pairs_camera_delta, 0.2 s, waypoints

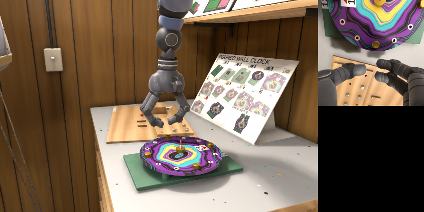R 19 58 793, -4 96 29, -94 6 -33, 19, tips 0 -21 158, 15 21 160, -15 19 159. Camera 337, 0 -96 -27

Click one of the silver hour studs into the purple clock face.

position x=-8 y=-15 z=+57 rotation rx=-0.5 ry=-3.2 rz=-1.3 grip=+1 thumb thumb_x=+0 thumb_y=-1 thumb_z=+1 index index_x=+0 index_y=+0 index_z=+0 middle middle_x=+0 middle_y=+1 middle_z=+0
